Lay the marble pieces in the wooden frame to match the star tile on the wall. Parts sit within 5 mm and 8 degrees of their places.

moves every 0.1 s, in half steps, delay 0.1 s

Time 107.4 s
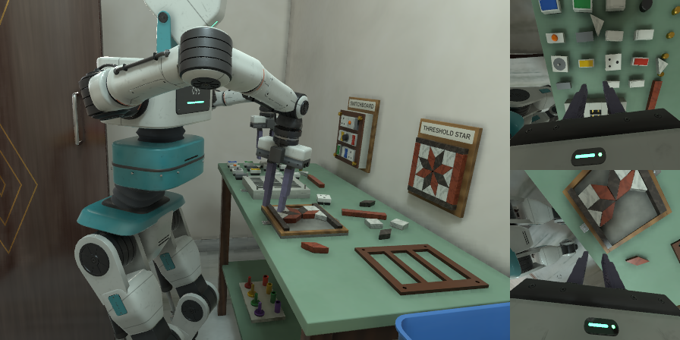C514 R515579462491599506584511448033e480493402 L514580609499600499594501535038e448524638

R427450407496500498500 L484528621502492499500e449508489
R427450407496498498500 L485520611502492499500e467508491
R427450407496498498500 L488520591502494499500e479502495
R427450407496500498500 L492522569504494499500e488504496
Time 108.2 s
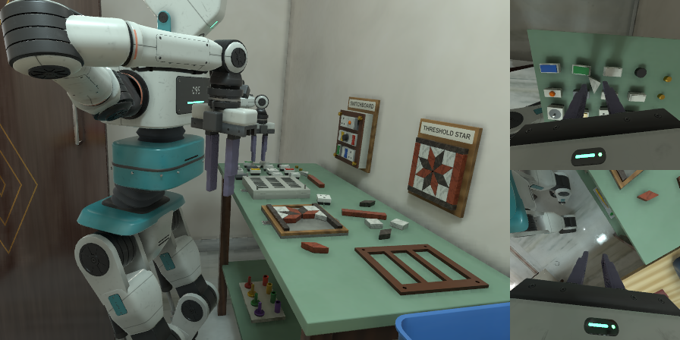C514 R483557421498600503585503448033e430492372 L508589643500600500590500543038e434526635

R446500430494500499500
R461500447
R476500466
R487500482498500501500
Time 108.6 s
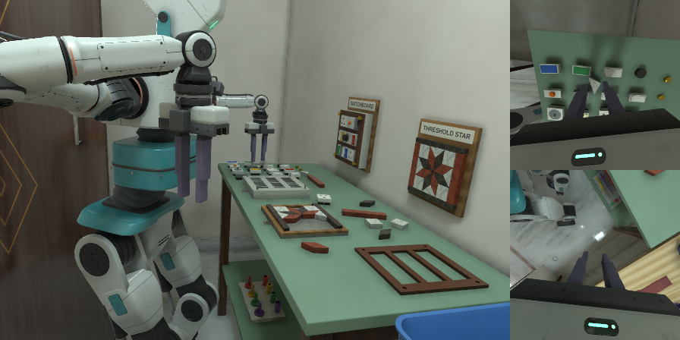C514 R473557408500600501585500448033e411503369 L508589643500600500590500543038e434526635

R494500492
hold
hold
hold
L501518502
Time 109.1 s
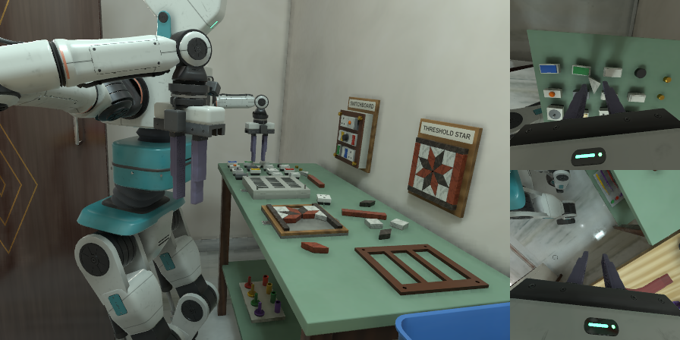C514 R472557406500600500585500448033e408505369 L508589643500600500590500543038e434526635

L501534502500502500500
L500532503
L500520500500498500494
L500508500500484500500
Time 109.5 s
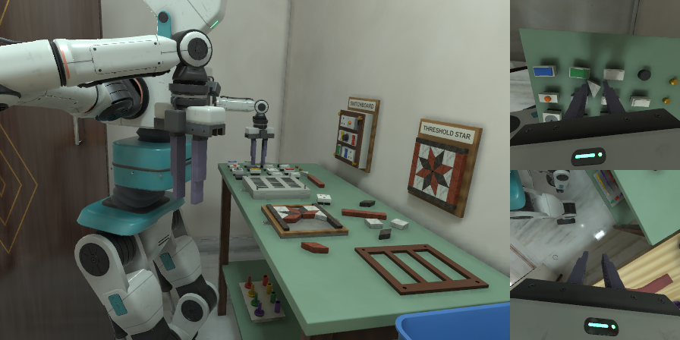C514 R472557406500600500585500448033e408505369 L509595643500600500591500542038e434526635

L500502500500472500462
L501500502500478500500
Le502508499
L500500500
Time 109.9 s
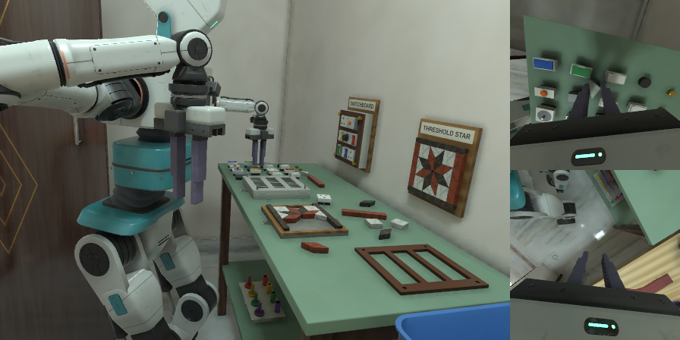C514 R472557406500600500585500448033e408505369 L509596643500600500583500555026e434526635

L499498498
L499488498
L500474500
L500456500
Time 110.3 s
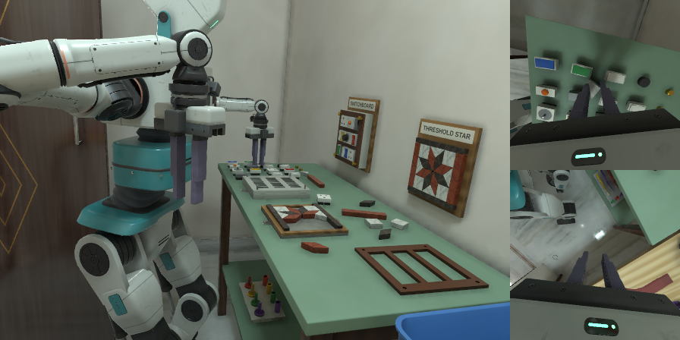C514 R472557406500600500585500448033e408505369 L509594643500600500583500555026e434527635

L500442497
L505448482500508500500e507496503
L508462463500516500500e510498503
L512480438500526500500e512498504
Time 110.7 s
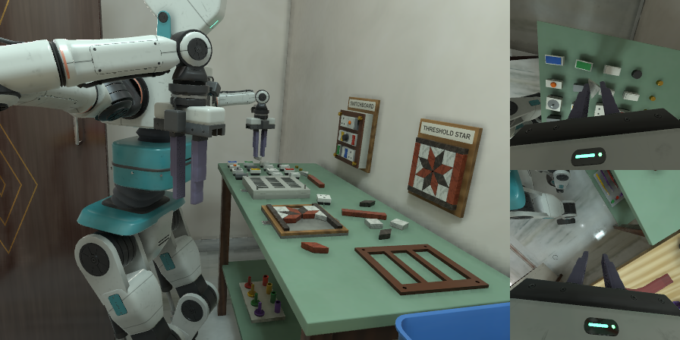C514 R472557406500600500585500448033e408505369 L509583640501600500586499552026e434525635

L518494414498534501500e523498506
L523500396498540501500e537496508
L524502388500544500500e546492510
L522500385500546500500e556490510
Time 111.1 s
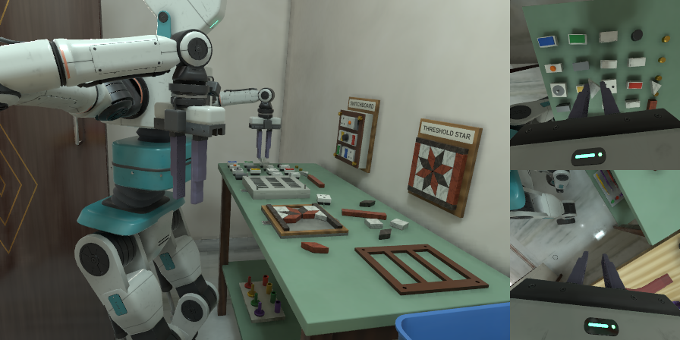C514 R472557406500600500585500448033e408505369 L514581620500600501596500526026e440524636

L523500384498546501500e570484510
L525496382497546500500e584478505
L525492385497546500500e592474499
L523496384498546501500e606474492
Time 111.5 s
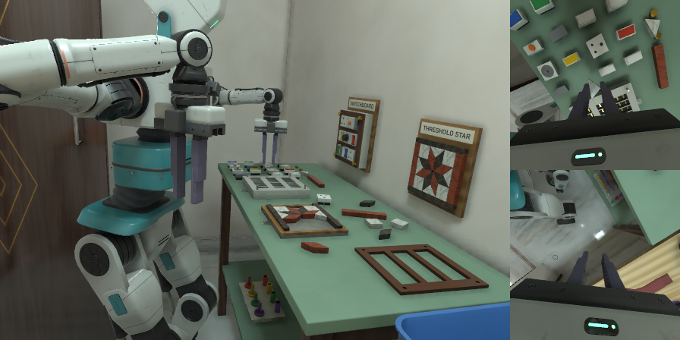C514 R472557406500600500585500448033e408505369 L519581595500600501600500491026e456521638

L526498384498546501500
L526500384497546500500
L523500384497546500500
L523500384497546500500
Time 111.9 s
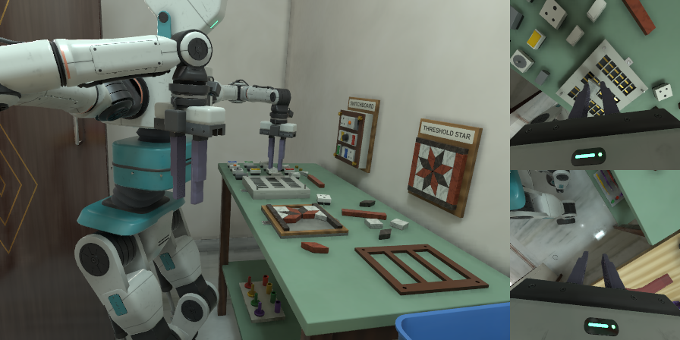C514 R472557406500600500585500448033e408505369 L524581569500600501590501456026e482513634

L526498384497546500500
L526498384499546498500
L525500382497546500500
L525500382497546500500e583478398
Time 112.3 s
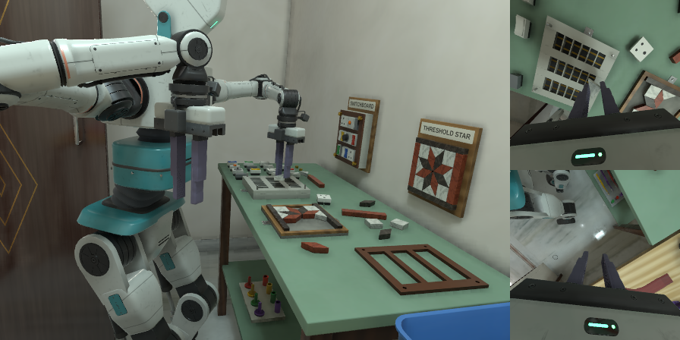C514 R472557406500600500585500448033e408505369 L529581543500600501568501427026e507506617

L526500384497544500500
L527498388499542498500
L523504396499542498500
L519526416497534500500
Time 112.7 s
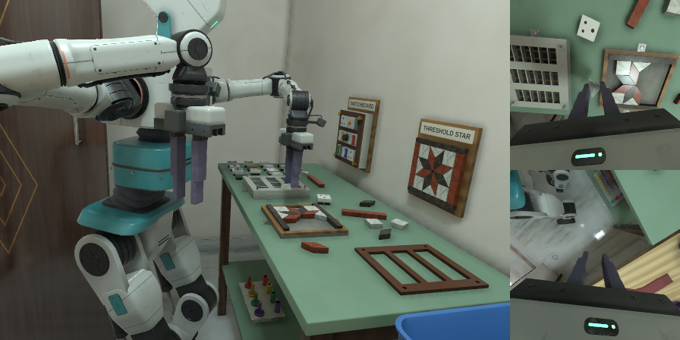C514 R472557406500600500585500448033e408505369 L535581518500600501540501408026e524503594

L517546437497524500500
L511538460499516498500
L508518480499508498500
L504504492
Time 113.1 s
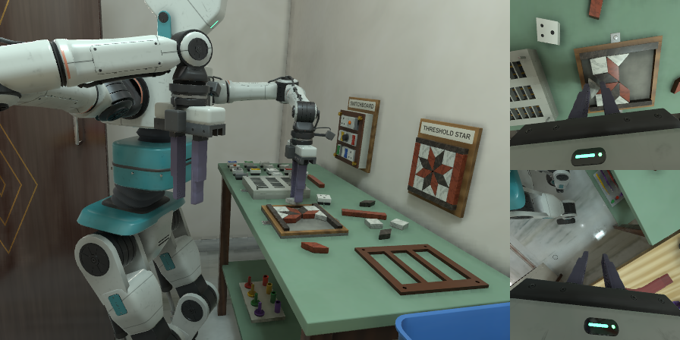C514 R472557406500600500585500448033e408505369 L537588506500600501524501403026e529507579

hold
hold
hold
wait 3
L501512502492500499500e495500518
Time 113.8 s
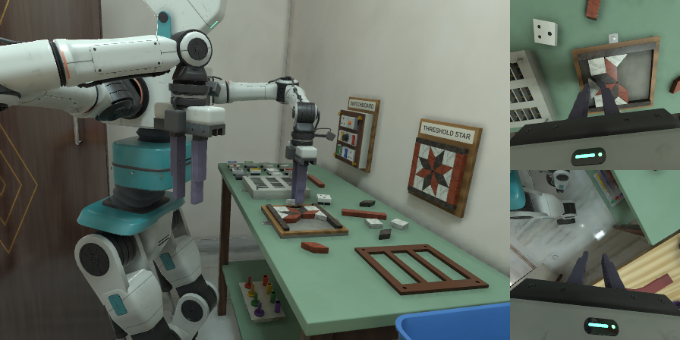C514 R472557406500600500585500448033e408505369 L538588505500600500523500403026e530507578

L501522502483500497500
L500520500479500495500
L499516496482500495500
L501510494488500496500
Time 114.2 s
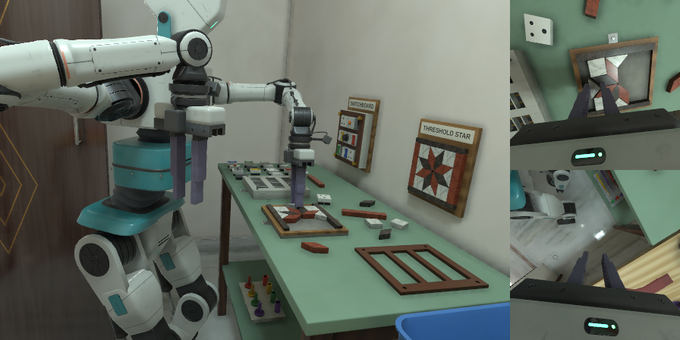C514 R472557406500600500585500448033e408505369 L538592505503599488523488404026e528509585

L502506496494500499510
L502502499497500500507
hold
hold
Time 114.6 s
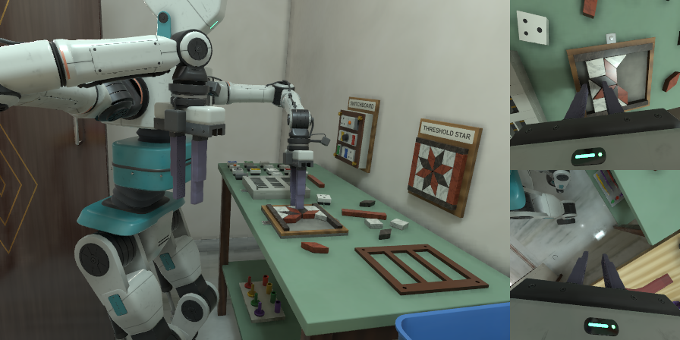C514 R472557406500600500585500448033e408505369 L538593504504599484523483404036e527511588

hold
L501500494
L502500489
hold
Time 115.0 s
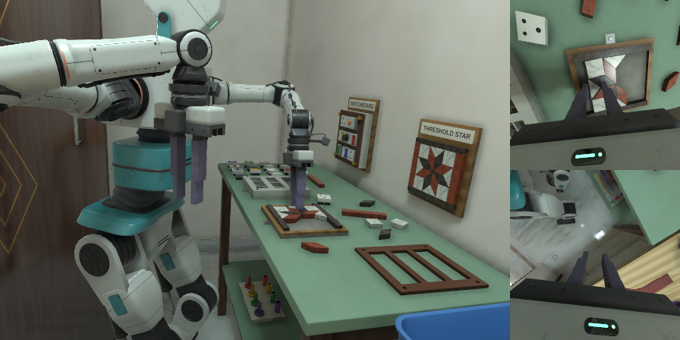C514 R472557406500600500585500448033e408505369 L538593503504599484523483404033e527511588

hold
L500500500
hold
L500498500
L501486502
L500468503
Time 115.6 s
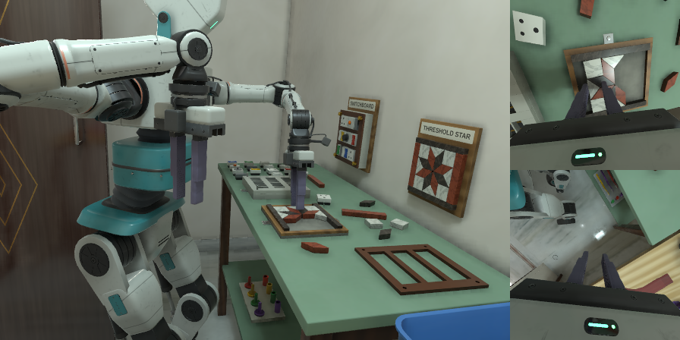C514 R472557406500600500585500448033e408505369 L538593503504599484523483404033e527511587

L498450501
L500440500
L500446500
L498462501
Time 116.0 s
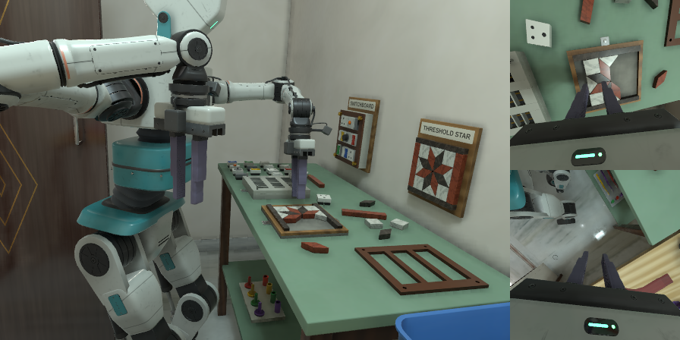C514 R472557406500600500585500448033e408505369 L538583503504599483523483404033e527507588

L500482500
L500494500
L500500500
hold
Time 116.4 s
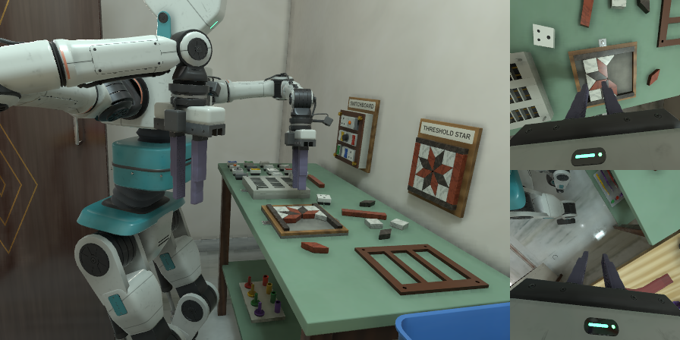C514 R472557406500600500585500448033e408505369 L538578503504599483523483404033e526505589

B500500499
B500500491
B500500477
R499500498 L499500498 B500500462
B500500449
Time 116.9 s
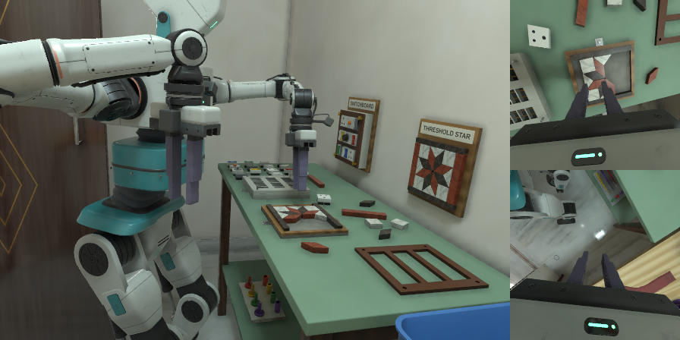C514 R469557405500600500583500445033e404505370 L538578500503599483520483403033e529505585

R497500500 L500500497 B500500439
B500500433
B500500433
B500500436
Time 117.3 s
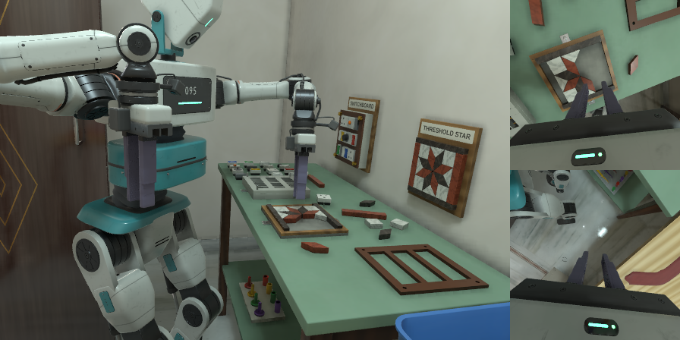C514 R449557398500600500572500431033e379506376 L535578479500599483502483401033e541505565

B500500443
B500500454
B500500468
L501500502 B500500484
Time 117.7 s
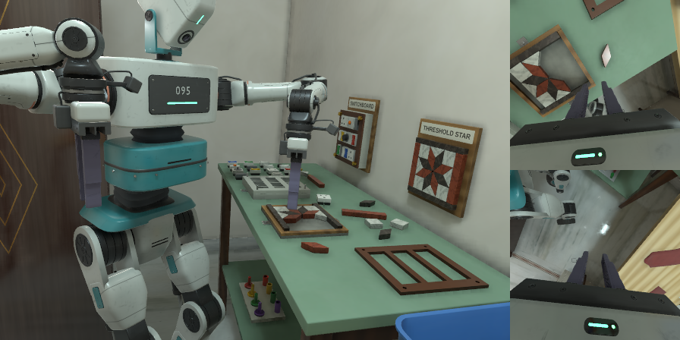C514 R429557396500600500559500419033e356506386 L528578460497599484485483403033e550505543

R503500500 L502500503
hold
L500500500
hold
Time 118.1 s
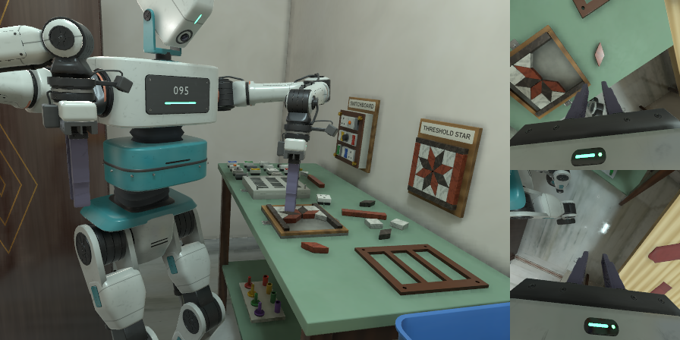C514 R426557396500600500557500418033e353505388 L527578457497599483482483403033e551505540

hold
hold
L510502510500488500505
L522504521502472499500
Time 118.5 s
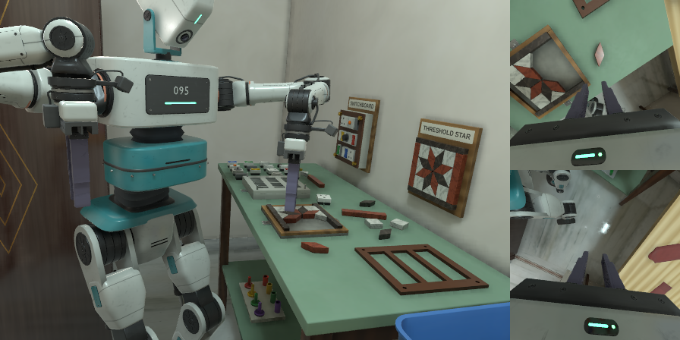C514 R426557396500600500557500418033e353505388 L527578457497599483483483403033e551505540

L535506536503456500500
L548508547503440500500
L557510558503428500500
L562510561504422502500e495496552
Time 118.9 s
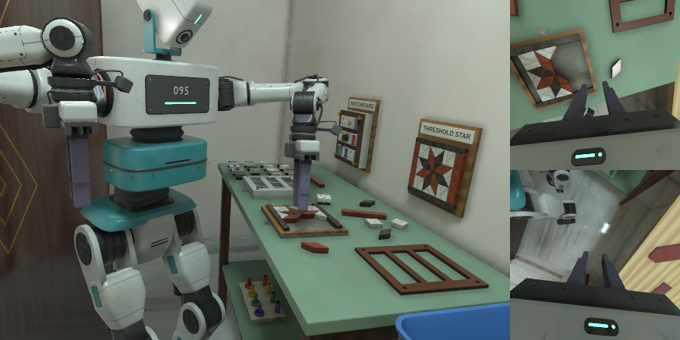C514 R426557396500600500557500418033e353505388 L536580466503599485521485404038e551505548

L565510565504420502500
L565510565504420502500
L565512565504420502500
L565512565504420502500
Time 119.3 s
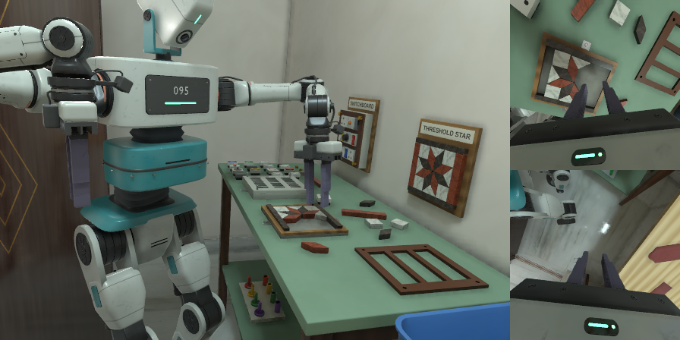C514 R426557396500600500557500418033e353505388 L550582481509599492574488434038e549506560

L562510564502420503500
L562510564502418503500
L564508563501418504500e489498532
L565506565501420504500
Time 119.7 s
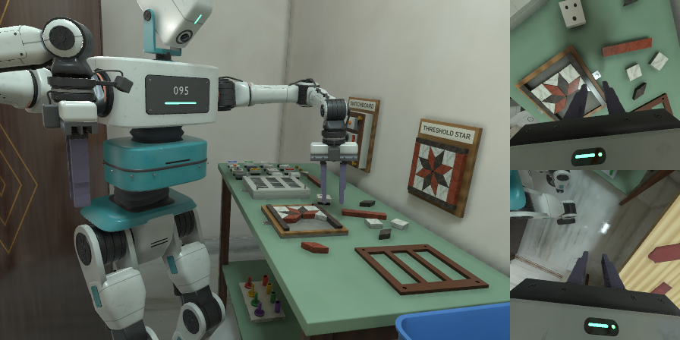C514 R426557396500600500557500418033e353505388 L564585495509600499599491490038e547509569

L565502565501420504500
L564500563500420503500
L564500563500420503500
L563500566500420503500
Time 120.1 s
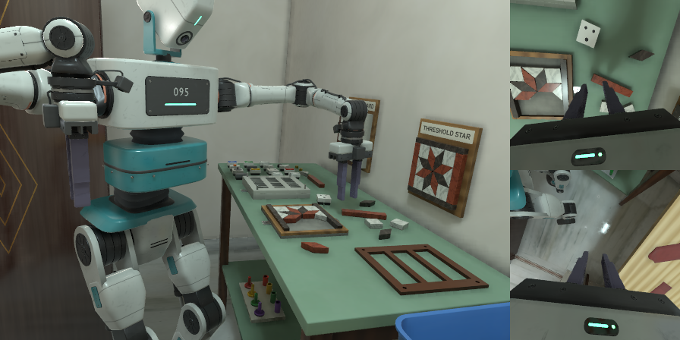C514 R426557396500600500557500418033e354506388 L579585510505600503586495550038e545509575

L564500563498420501500
L564500563496422501500e493498515
L561508562496424501500e495498511
L557516558498428501500e500502500
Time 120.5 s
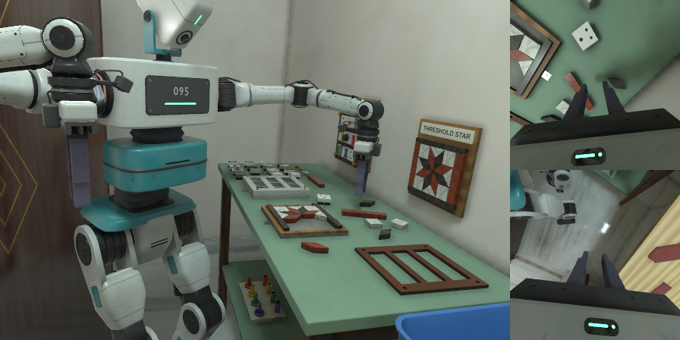C514 R426557396500600500557500418033e354506388 L593585524501600502542498591038e543510579

L547524546498442501500
L535526532499458498500
L522520521499472498500
L512510511499486498500
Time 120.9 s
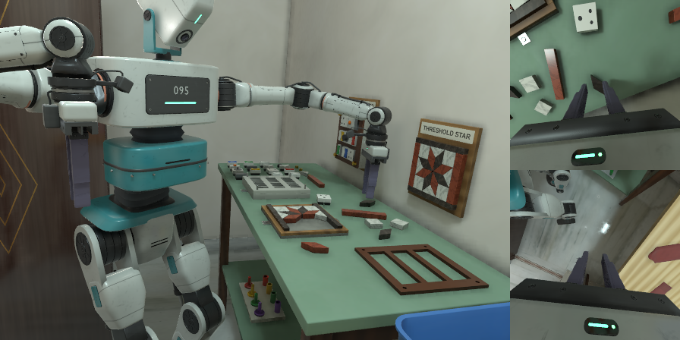C514 R426557396500600500557500418033e353505388 L602590533499600501502499600038e543511578

L506504505502494499500
L501500502
hold
hold
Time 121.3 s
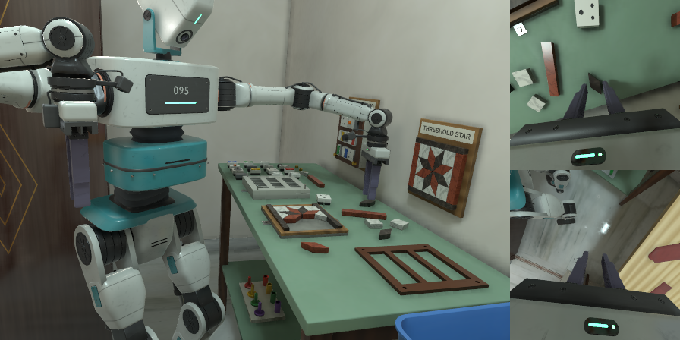C514 R426557396500600500557500418033e353505388 L603591534500600501497499600038e544512578

hold
L500514500
L498526501
L498524501
L500516500499500498462
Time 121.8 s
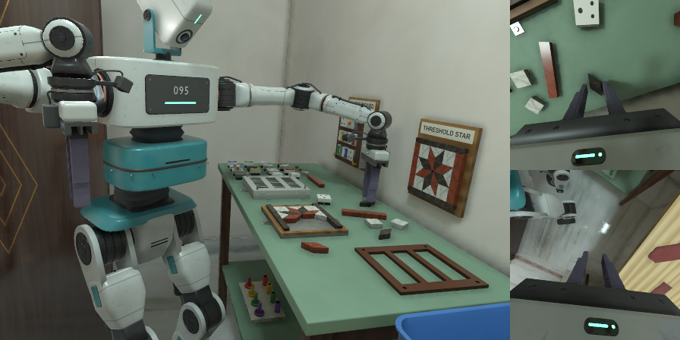C514 R426557396500600500557500418033e353505388 L603594534500600501497499600038e544512578

L500508500
hold
hold
hold
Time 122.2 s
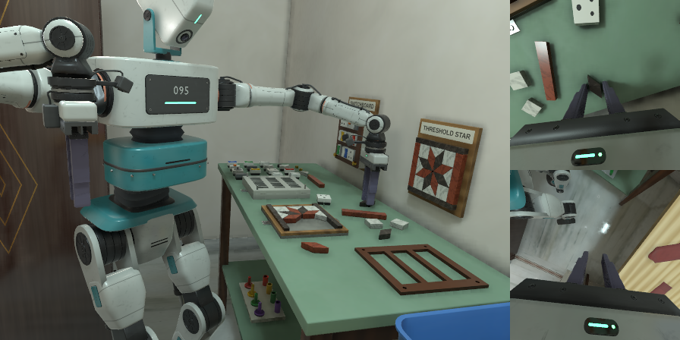C514 R426557396500600500557500418033e353505388 L603596534500600501497499600038e543513578

hold
hold
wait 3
L500498500
L500488500
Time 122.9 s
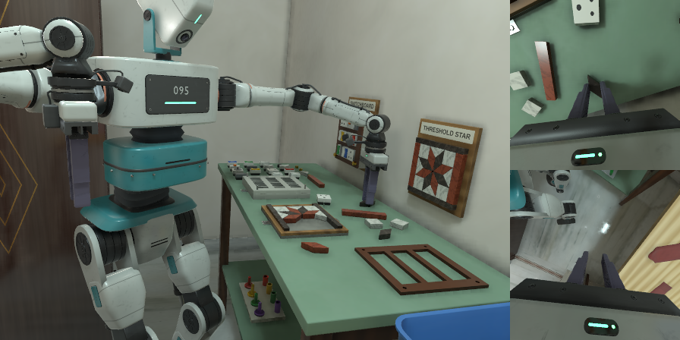C514 R426557396500600500557500418033e353505388 L603596535500600501497499600026e543513578

L500476500
L500462500
L499454498
L488450489501504502500
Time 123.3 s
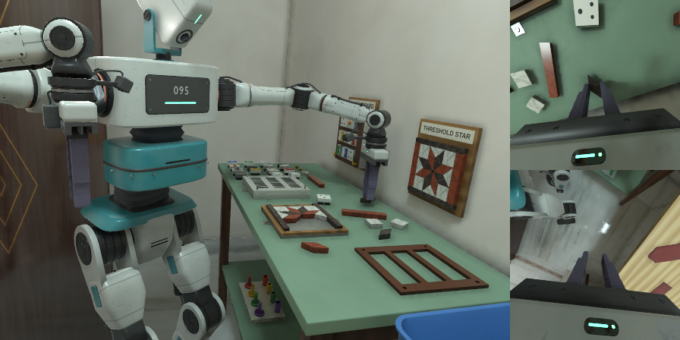C514 R426557396500600500557500418033e353505388 L603591534501600500497500600026e543512579

L471454476501510502500
L453470460500514500500
L438490446498518501500e496490505
L427498434500524503500
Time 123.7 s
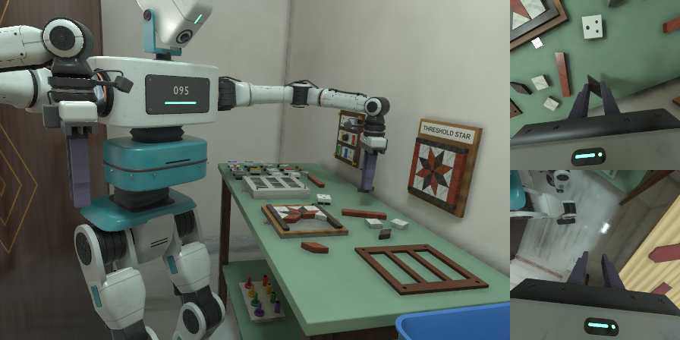C514 R426557396500600500557500418033e353505388 L597582529501600501504499600026e542510581

L418500428501526502500
L414500426500526500500
L416500425498526501500
L416500425500526503500
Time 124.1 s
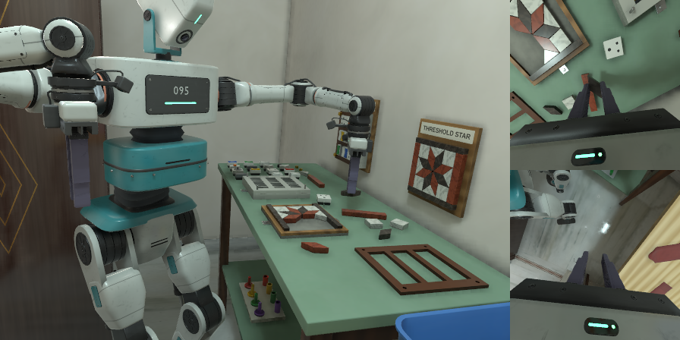C514 R426557396500600500557500418033e354505388 L579581514501600501523499597026e543509579

L416502425500526503500e517492459
L419512430498524501500e517490454
L425522435498522501500
L439526445498520501500
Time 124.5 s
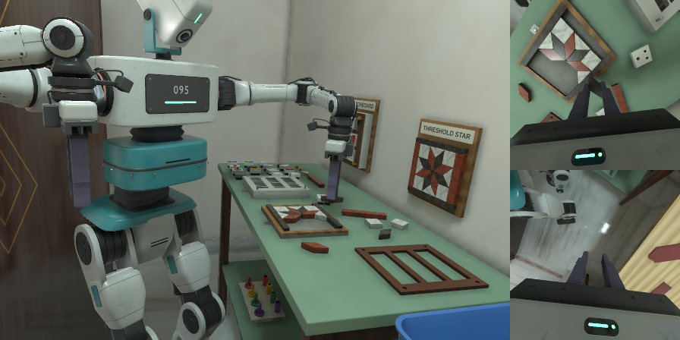C514 R426557396500600500557500418033e353505388 L561583497501600501541499591026e547507570

L454526459498514501500
L471518476498508501500
L485510489500506500500
L494504495
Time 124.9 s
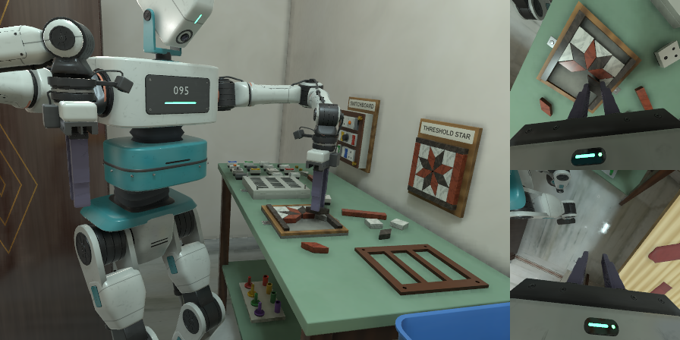C514 R426557396500600500557500418033e353505388 L550588488500600500551499586026e549509562

hold
hold
L500500500
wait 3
L500510500507500495500
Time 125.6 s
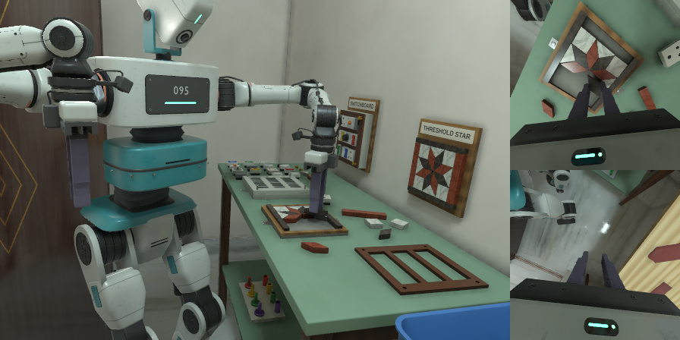C514 R426557396500600500557500418033e353505388 L549588487500600501553499585026e549509561

L498520501513498494500
L497522502516498491500
L498518504515500490500
L501510504510500493500
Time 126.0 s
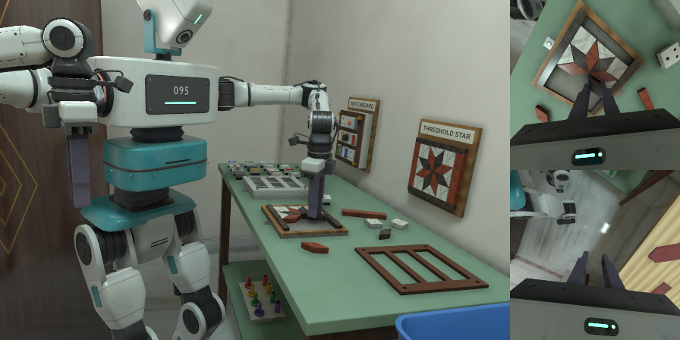C514 R426557396500600500557500418033e353505388 L549592488506599510551489585026e550509555

L501506504505500497510
L498502501502500499507
hold
hold
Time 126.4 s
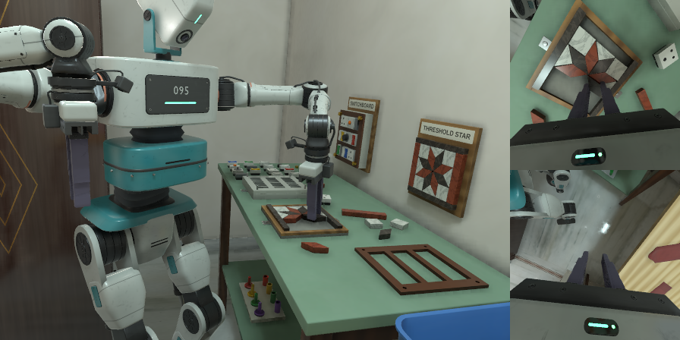C514 R426557396500600500557500418033e353505388 L549594488508599514551484584026e551509552

hold
hold
L501500502
L503500505
L506500508
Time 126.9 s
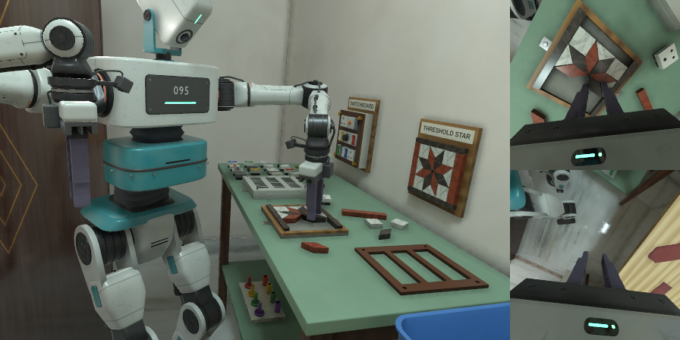C514 R426557396500600500557500418033e353505388 L549593488508599514551484584033e551509552

Le499490506
hold
L500500500
hold
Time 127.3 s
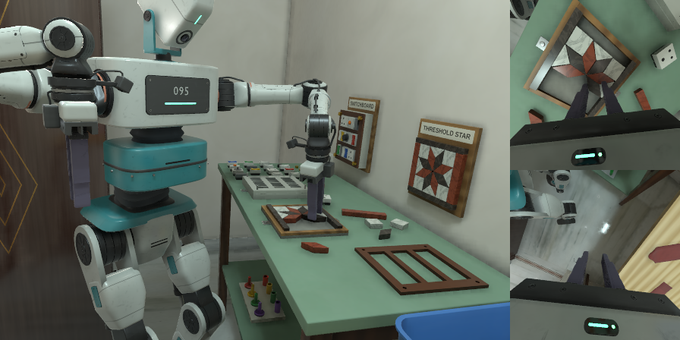C514 R426557396500600500557500418033e353506388 L549593489508599513551484584033e551508553

L500498500
L499490498
L500480497500500500516
L516466499498494501500
L536458499497484502500
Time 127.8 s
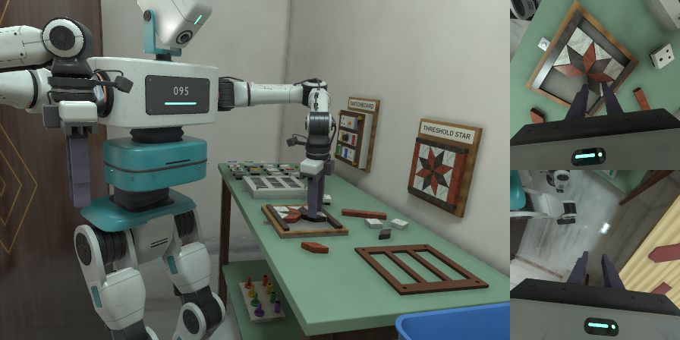C514 R426557396500600500557500418033e354505388 L549591489508599514551484584033e550508553

L559470500495474503500
L579486501492466503500
L593498501492458503500
L602502499491454501500
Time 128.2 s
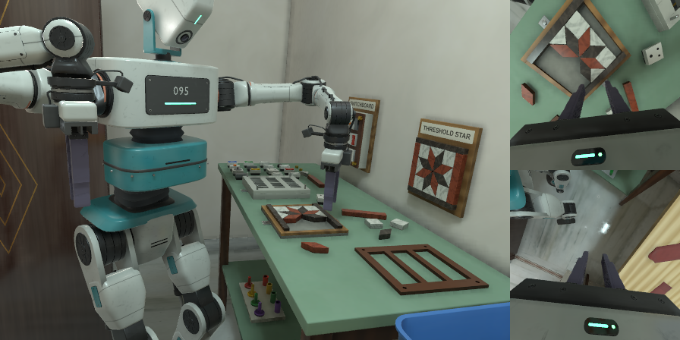C514 R426557396500600500557500418033e353506388 L562585489504599511535489593049e550506556

L602508499490456500500
L595516500490458500500e503508481
L578524499492466499500
L559526500493474497500
